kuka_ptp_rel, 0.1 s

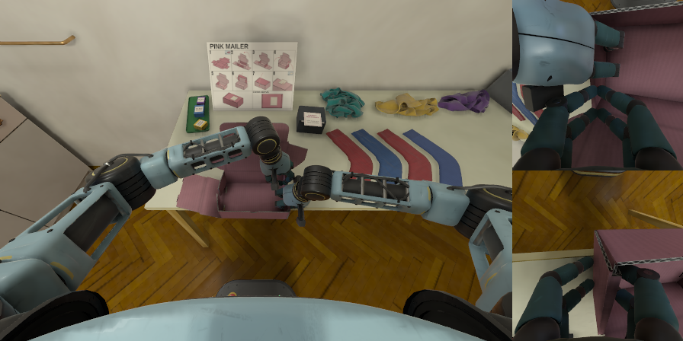R joints 58 49 -89 121 48 -69 -13, 407 -107 812, 25 17 -95, -3 99 16, 12, tips 18 -13 130, 19 15 129, -19 14 130, -19 -13 130. L joints 63 13 -76 91 63 -77 -18, 456 -86 888, 11 -32 -94, 5 95 -32, 0, tips 19 6 131, 19 -7 131, -19 -7 130, -19 6 130. Torso joints 700. Base. Head 0 54. Camera 127 -2 1389, 58 0 -82, 0 -100 0

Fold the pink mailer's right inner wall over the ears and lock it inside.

R: PTP_REL {A1 0.00, A2 0.06, A3 0.02, A4 0.08, A5 0.02, A6 -0.01, A7 0.00}
R: GRIP(29.2)
R: SET_thumb({thumb_x 0.0, thumb_y -2.6, thumb_z 0.5})
R: SET_index({index_x 0.0, index_y 3.2, index_z 1.0})
R: SET_middle({middle_x 0.0, middle_y 2.3, middle_z 0.5})
R: SET_ring({ring_x 0.0, ring_y -2.8, ring_z 0.5})
L: PTP_REL {A1 0.15, A2 3.48, A3 0.86, A4 3.59, A5 1.06, A6 -1.49, A7 -0.08}
